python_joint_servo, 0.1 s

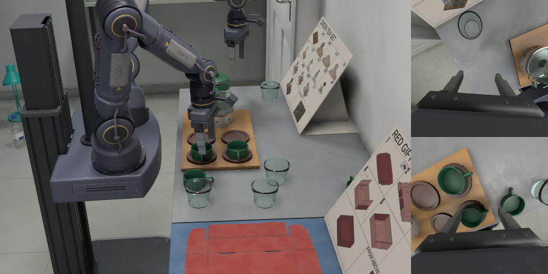R joints -14 11 4 130 -30 47 60, 322 -162 82, 5 -1 -100, -35 -94 0, 85. L joints 9 19 4 91 -23 69 -28, 462 318 153, 0 0 -100, -50 -86 0, 74. Torso joints 442. Base. Camera 264 -1587 871, 3 88 -48, 100 -6 -3
right.servo_j([-0.246, 0.189, 0.064, 2.262, -0.516, 0.828, 1.041])
right.gripper.move(0.085)
left.servo_j([0.163, 0.329, 0.062, 1.594, -0.395, 1.204, -0.492])
left.gripper.move(0.074)
torso.move(0.442)
base.move(0.000, 0.000, 0.000)

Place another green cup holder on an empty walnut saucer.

right.servo_j([-0.139, 0.128, 0.055, 2.284, -0.538, 0.776, 0.623])
left.servo_j([0.163, 0.329, 0.062, 1.594, -0.396, 1.204, -0.491])
